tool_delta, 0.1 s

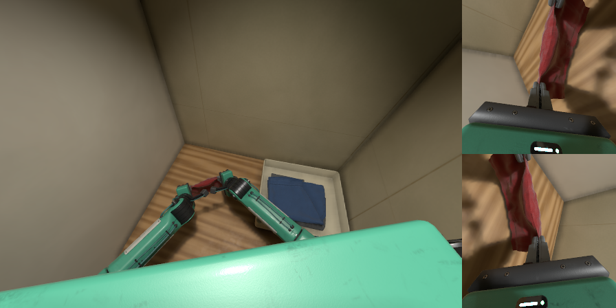R -56 765 444, -45 64 62, -24 -75 61, 2. L -203 764 386, -11 65 75, 25 75 -61, 2. Base. Head -9 52. Camera 905, 0 79 62, 100 0 0

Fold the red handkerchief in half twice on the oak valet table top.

R496523523494502498501 L496481520508498499503 B500500500 E501501
